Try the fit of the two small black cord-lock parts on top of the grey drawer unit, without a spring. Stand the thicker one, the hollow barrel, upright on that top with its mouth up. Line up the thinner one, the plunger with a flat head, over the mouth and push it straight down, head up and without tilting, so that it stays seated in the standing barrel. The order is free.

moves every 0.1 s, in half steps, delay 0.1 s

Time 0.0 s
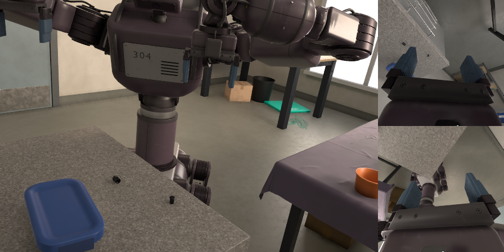C522 R409534452499600500400499505094e339503501 L515547446500600500600500495094e600514464

hold
L493506496500510500500
L484516491500526500491
L471528482500544500500
L460536474500560500482
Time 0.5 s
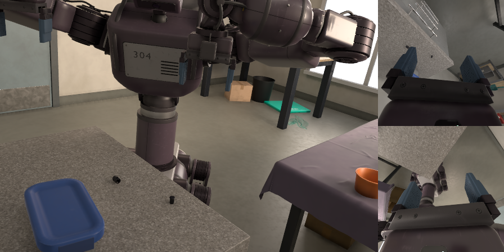C522 R409534452499600500400499505094e339503501 L512550444500600500597500476094e597517461

L451544469500574500500
L444550465500584500473e448536458
L441552462500588500500
L439552458500588500491
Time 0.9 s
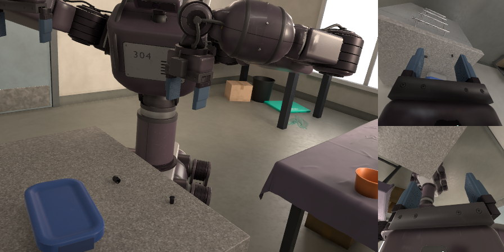C522 R409534452499600500400499505094e339503501 L500561436500600500566500425067e585525452

L437554457500588500500
L435552456500590500491
L434552458499590502500e434530471
L432552457497588501491e434526476
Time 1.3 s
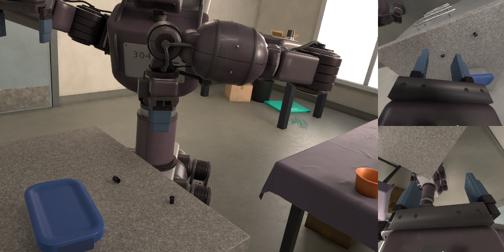C522 R409534452499600500400499505094e339503501 L486572427500600501505501400049e571533444

L436556459497588501500e434530478
L440564463500588500500e439534483
L454564471500578500500e451532490
L470558479499564502500
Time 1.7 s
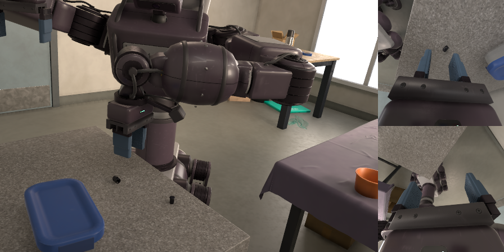C522 R409534452499600500400499505094e339503501 L473586419501600501445501417040e558540440

L485546490499546502500
L496536495500528500500
L497522496500514500500
hold
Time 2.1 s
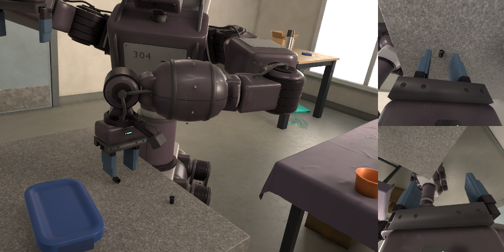C522 R409534452499600500400499505094e339503501 L471594417500600501426501433040e555545440

hold
hold
hold
L501502498500500500494
L503514495
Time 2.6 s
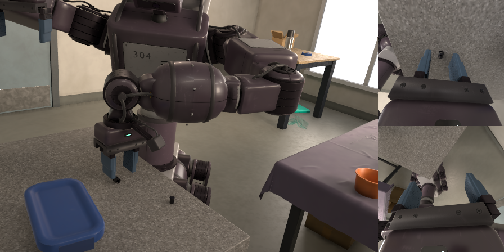C522 R409534452499600500400499505094e339503501 L471594417500600500426501433040e555545440

L506526492500500500488
L506528494
L503522495497500501486
L499516497
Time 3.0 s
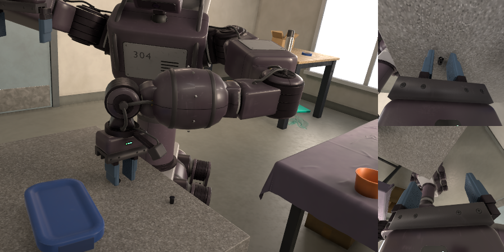C522 R409534452499600500400499505094e339503501 L472599416500600500426500433022e556547440

L500512500500500500500
hold
hold
L500498500500500500488
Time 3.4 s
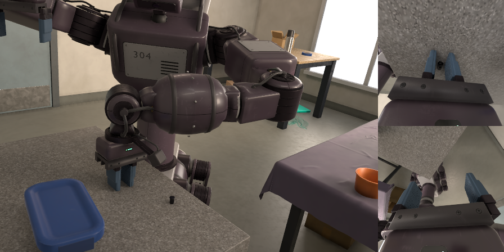C522 R409534452499600500400499505094e339503501 L472601416500600500426500433022e556548440

hold
L500500500
hold
hold
L498492499496502498500
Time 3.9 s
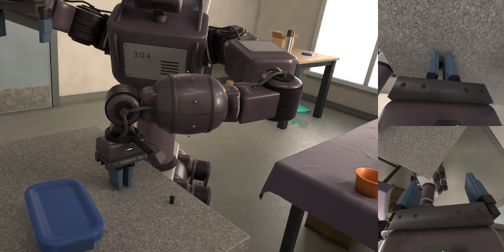C522 R409534452499600500400499505094e339503501 L472601416500600500426500433012e556548440

L498484499492506494500
L498484499484514487500
L499488497475522480500
L497488496467528478500
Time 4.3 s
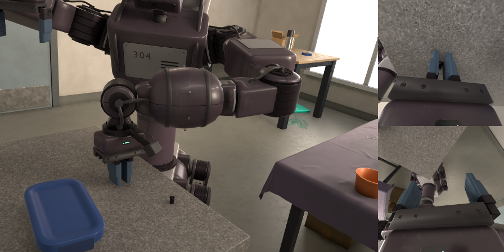C522 R409534452499600500400499505094e339503501 L472598415509599488419500441012e553544439

L496486495463532476500e474460493
L496486495459532476500
L496486495457532479500
L496490495457532484500
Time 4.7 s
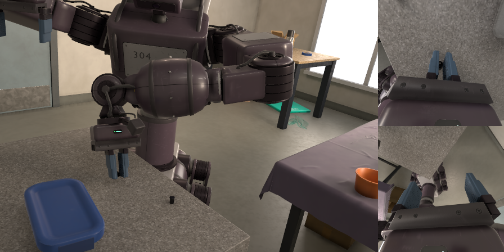C522 R409534452499600500400499505094e339503501 L471595415518588455407500462012e548537438

L495490493455532487500
L494496494454532489500
L495498497453532491500
L496500500454530493500
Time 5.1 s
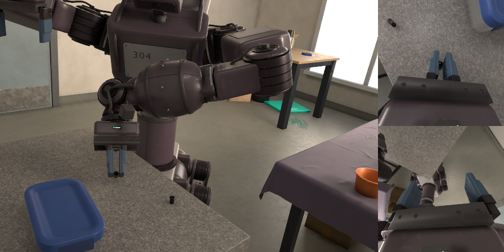C522 R409534452499600500400499505094e339503501 L470594413511565425401500486012e547534438

L496500503456528497500
L496502503464524499500
L497502501475518500500
L500502500487510500500
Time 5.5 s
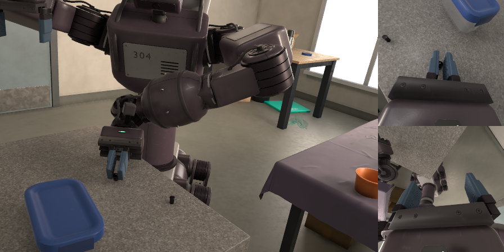C522 R409534452499600500400499505094e339503501 L469594414496542410400500504012e547534438

hold
L500500500
hold
L500500500500500500496
L501502503500500500509
L501504507
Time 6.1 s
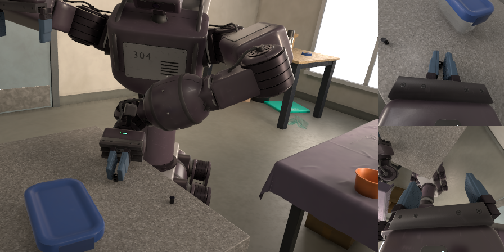C522 R409534452499600500400499505094e339503501 L469594414495541409400500506012e547534438

L500506509
L501506507
L501506507
L501504507
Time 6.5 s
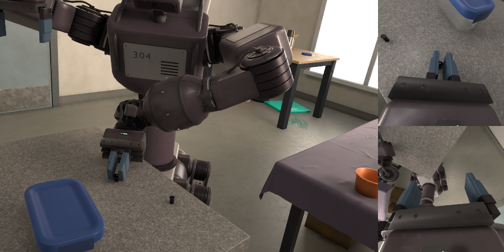C522 R409534452499600500400499505094e339503501 L469595416495541409400500506013e546535438

L500504509
L500506509
L499500497
hold
